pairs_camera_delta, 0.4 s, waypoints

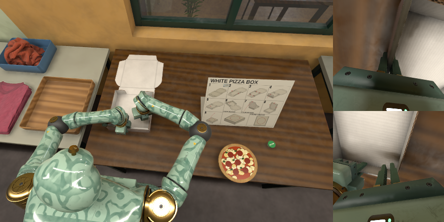R -130 39 995, -11 40 91, 94 -26 23, 11. L -237 110 1038, 2 43 90, 8 -90 43, 9. Base. Camera 997, -3 -43 -90

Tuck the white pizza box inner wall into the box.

R: position x=-6 y=+51 z=-19 rotation rx=+4.1 ry=-14.3 rz=-14.3 grip=-10 | L: position x=+0 y=+1 z=+3 rotation rx=+0.0 ry=+0.3 rz=+0.4 grip=-8 | base forward=+0 left=+0 turn_left=+0.0
